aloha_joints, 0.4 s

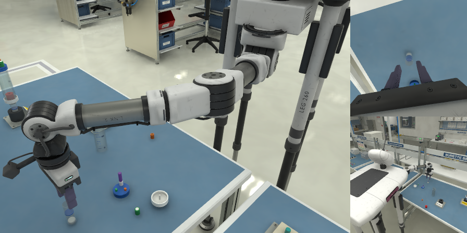R joints -9 98 98 55 79 88 146, 875 -212 92, -1 0 -100, -20 -98 0, 40. Torso joints 648. Base. Camera 1116 260 642, -69 -46 -56, -56 83 1
[-0.149, 1.705, 1.711, 0.952, 1.378, 1.543, 2.554, 0.36, 0.648, 0.000, 0.000, 0.000]

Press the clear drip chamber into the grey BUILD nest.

[-0.126, 1.649, 1.736, 0.916, 1.405, 1.497, 2.568, 0.00, 0.648, 0.000, 0.000, 0.000]
